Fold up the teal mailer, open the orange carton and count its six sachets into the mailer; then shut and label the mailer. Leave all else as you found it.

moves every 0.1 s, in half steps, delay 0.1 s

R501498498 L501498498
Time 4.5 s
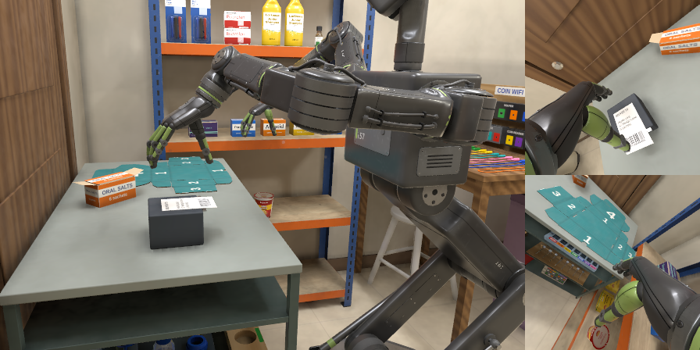C515 R497565650499600500404499473096t515488623i521606624m504606625r487607622l472604602e569480617 L456551469500600500596500526096t515512623i521394624m504394625r487393622l472396602e521515410

R501492498 L501494498
R501482498e499486502 L501484498e499484502
R501468498e499472502 L501468498e499468502
R501456498e500462500 L501456498e499458502
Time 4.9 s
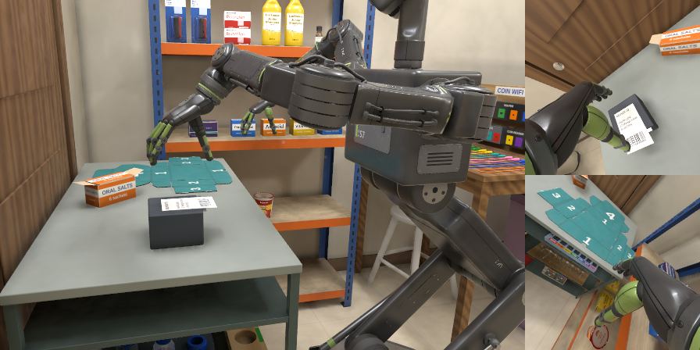C515 R497563650499600500404499473096t515488623i521606624m504606625r487607622l472604602e569478617 L456549469500600500597500526096t515512623i521394624m504394625r487393622l472396602e521513410

R501446498e499458497 L502450497e500456504
R501452498e498460499 L501452498e498458503
R501460498e499464502 L501460498e498462503
R501460498e499464502 L501460498e499460502
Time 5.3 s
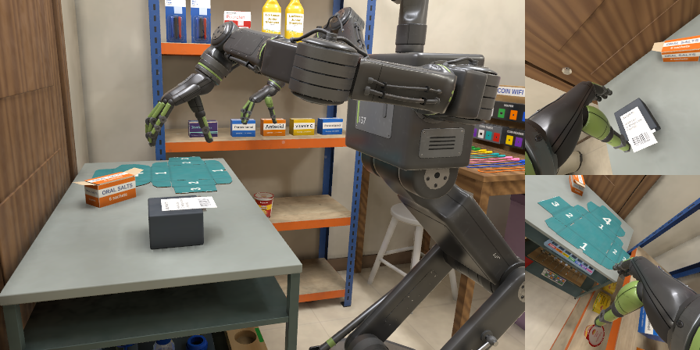C515 R497553649499600500404499473096t515488623i521606624m504606625r487607622l472604602e569469616 L456539469500600500597500526096t515512623i521394624m504394625r487393622l472396602e521504411

R501458498e499462502 L501460498e499460502
R503458499e499462502 L501458498e499460502
R503458499e499462502 L502458497e499460502
R502458497e499462502 L504458498e499460502
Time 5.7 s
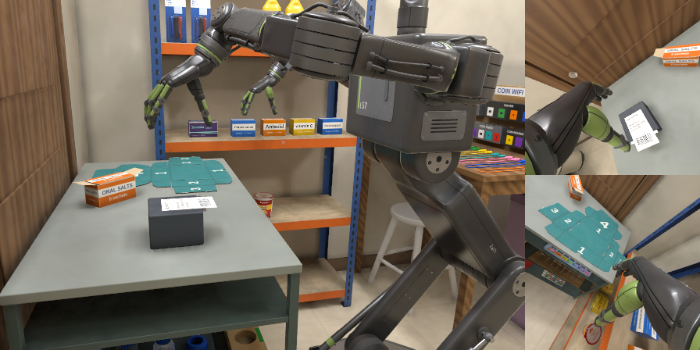C515 R497544650499600500404499473096t515488623i521606624m504606625r487607622l472604602e569460616 L456530469500600500597500526096t515512623i521394624m504394625r487393622l472396602e521495411

R502460497e498462503 L503460499e499460502
R501468498e498468506 L501470498e499466502
R501484498e498484506 L501486498e499480502
hold
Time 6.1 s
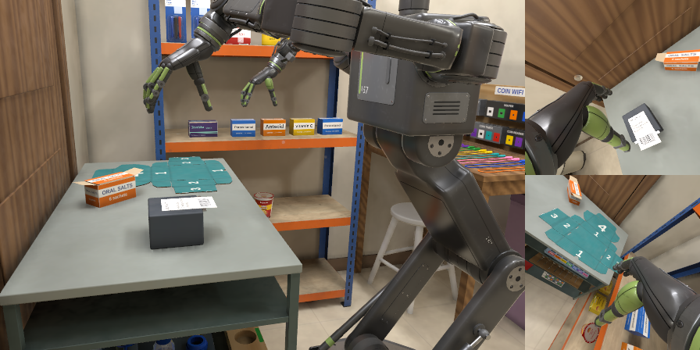C515 R497536650499600501404499474096t515488623i521606624m504606625r487607622l472604602e569451617 L456522469500600500596500526096t515512623i521394624m504394625r487393622l472396602e521486410

hold
hold
hold
hold
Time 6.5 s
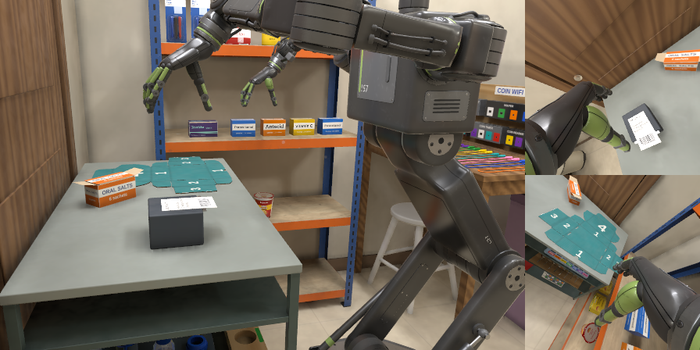C515 R497537649499600500404499473096t515488623i521606624m504606625r487607622l472604602e569451617 L456523469500600500597500526096t515512623i521394624m504394625r487393622l472396602e521486410

L503498499502500501500
L503502507506500499500
L506506516514500497500
L509510527522500495500e499506502
L510514537529498492500e499506502
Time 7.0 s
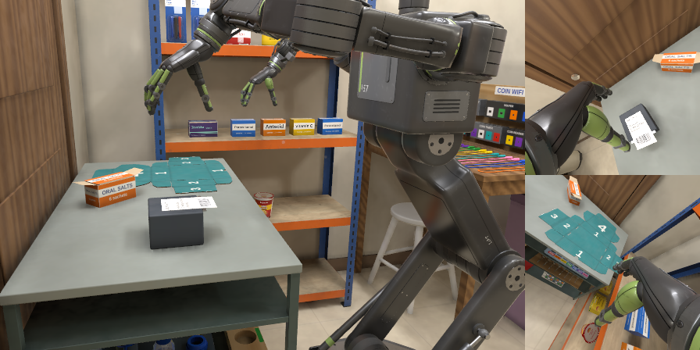C515 R497537649499600500404499473096t515488623i521606624m504606625r487607622l472604602e569451617 L457524472501600507596497526096t515512623i521394624m504394625r487393622l472396602e521487410

L512516548537496490500e498520499
L517514558545496489500e499522497
L519514567553492484500e500528496
L523508572561490479500e499532497
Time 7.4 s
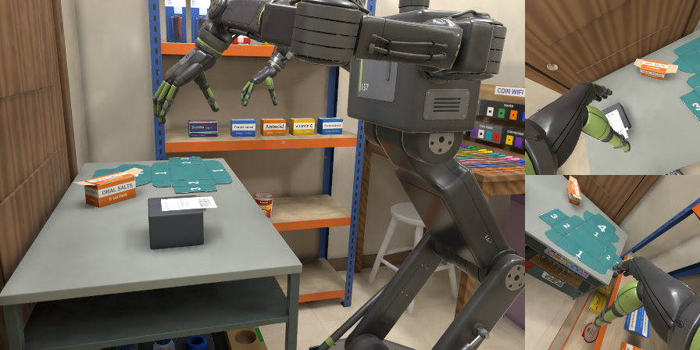C515 R497537649499600500404499473096t515488623i521606624m504606625r487607622l472604602e568451617 L460528485509592537595481525096t515512623i521394624m504394625r487393622l472396602e521492409

L522492576567486477500e503532495
L525486576574482469500e503538495
L520466572580478464500e503532495
L514458564585472457500e506542494
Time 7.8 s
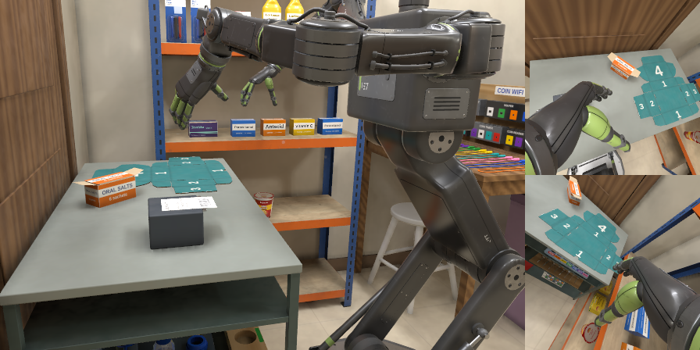C515 R497537649499600500404499473096t515488623i521606624m504606625r487607622l472604602e569451617 L464525504517557580585450517096t515512623i521394624m504394625r487393622l472396602e522500408

R503494499 L503440552589468450500e508544495
L492432535592466442500e510546495
L476432511596464436500e513552494
L461430487598462432500e516552494
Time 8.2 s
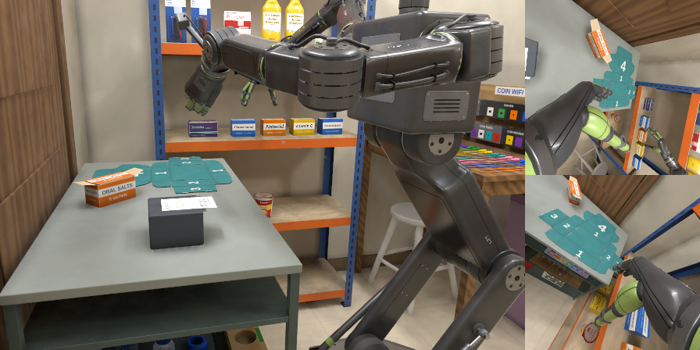C515 R497537650499600500404499473096t515488623i521606624m504606625r487607622l472604602e569451617 L464511515507497600560420494096t515512623i521394624m504394625r487393622l472396602e524507407

L446420454600462429500e519544489
L436412419605462429500e519534486
L427424387606460430500
L424452363607458429500
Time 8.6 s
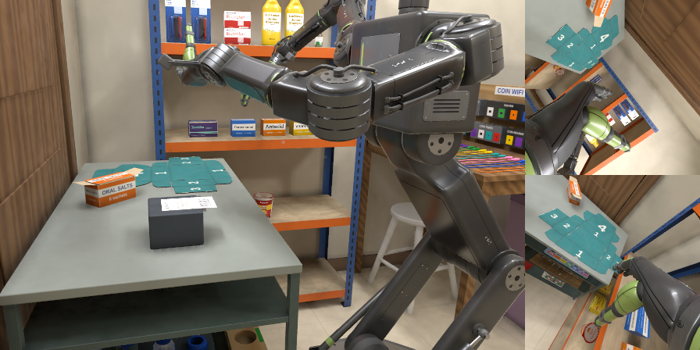C515 R497537650499600500404499473096t515488623i521606624m504606625r487607622l472604602e569451617 L450491505462436567525423441096t515512623i521394624m504394625r487393622l472396602e527516404

L428486349606458428500
L437522343602460430500
L448554341602458430500e526536488
L466578350598458432500
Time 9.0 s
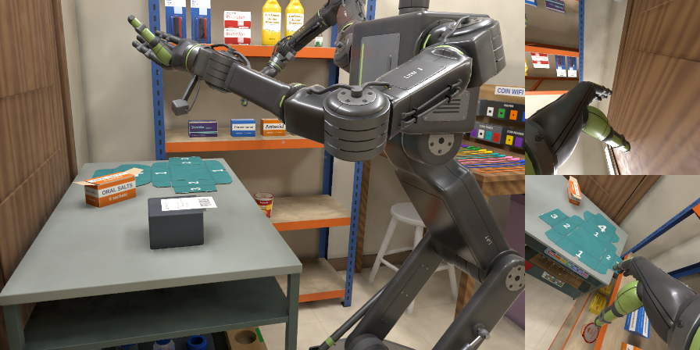C515 R497536650499600500404499473096t515488623i521606624m504606625r487607622l472604602e569451617 L432488470416446494521477405096t515512623i521394624m504394625r487393622l472396602e533522400

L484580362589460438500
L502572375579464446500
L517570388573466449500
L529568410566468452500
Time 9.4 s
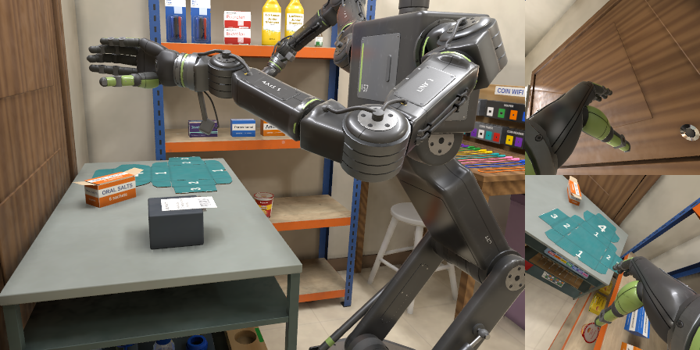C515 R497537650499600500404499473096t515488623i521606624m504606625r487607622l472604602e569451617 L428510434416519449554529421096t515512623i521394624m504394625r487393622l472396602e541529395

L538566429561472453500
L544564443557474456500
L546560454552476460500
L549554465545480463500
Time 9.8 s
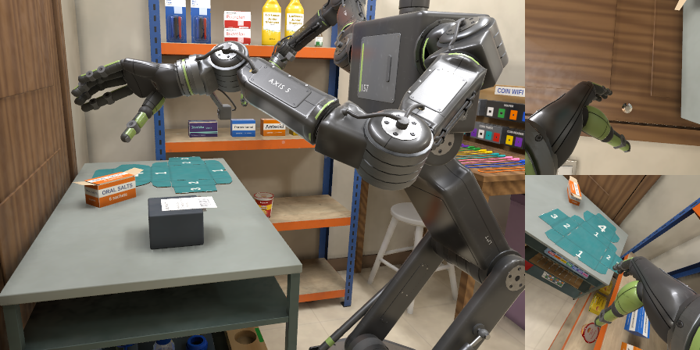C515 R497537650499600500404499473096t515488623i521606624m504606625r487607622l472604602e568451617 L438527419442567454580536451096t515512623i521394624m504394625r487393622l472396602e546530391

L547546475539482465500
L545536481536484470500
L542528486531488474500e512510496
L534520491523492479500
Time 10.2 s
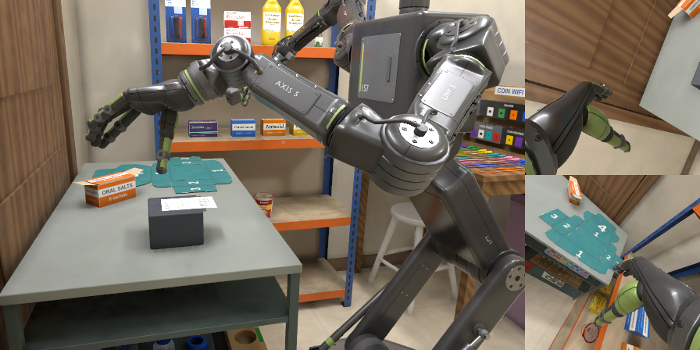C515 R497537650499600500404499473096t515488623i521606624m504606625r487607622l472604602e568451617 L449538415466590472592526472096t515512623i521394624m504394625r487393622l472396602e549532389

L528514494518494483500
L522510495513494487500
L514506497507496493500
L508502498
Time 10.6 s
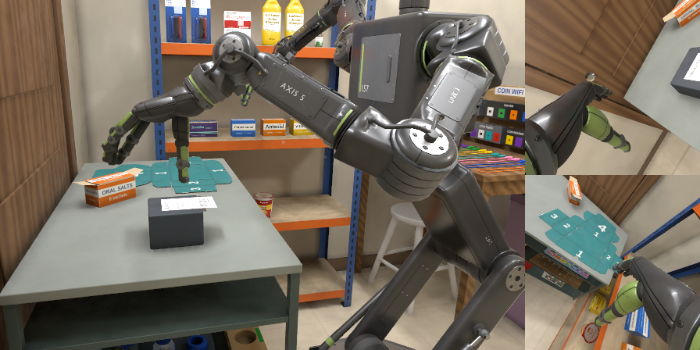C515 R497537650499600500404499473096t515488623i521606624m504606625r487607622l472604602e568451617 L455542415478596482596518479096t515512623i521394624m504394625r487393622l472396602e551532389

L504500498501500498500
L501498498
hold
hold
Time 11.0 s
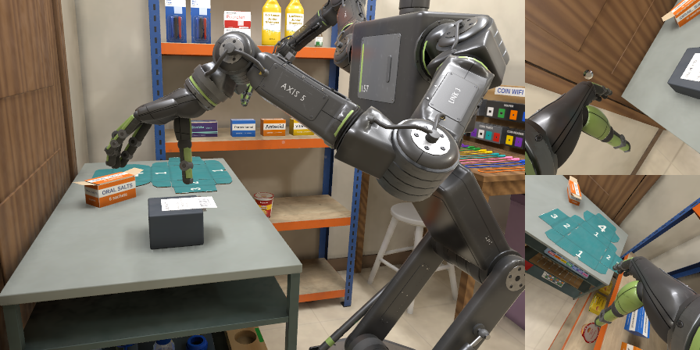C515 R497537650499600500404499473096t515488623i521606624m504606625r487607622l472604602e568451617 L455542415479596483596517479096t515512623i521394624m504394625r487393622l472396602e550532389

hold
hold
L504496498
hold
L502498497
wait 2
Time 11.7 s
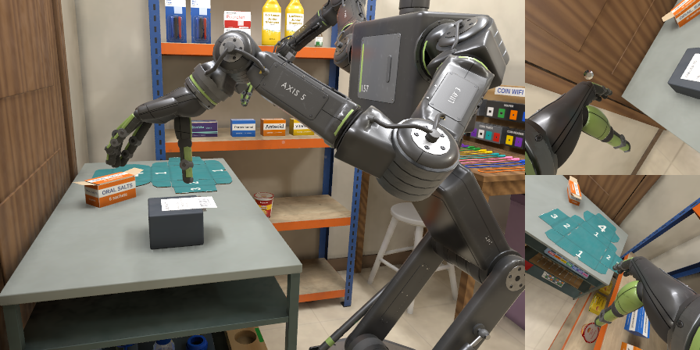C515 R497537650499600500404499473096t515488623i521606624m504606625r487607622l472604602e568451617 L455542414479596483596517479096t515512623i521394624m504394625r487393622l472396602e551532388

hold
R498500496501500503500
R488504492500498504500
R473510487499494509500
R457516482500492514500e486522515
R443520473500492519500e484528518
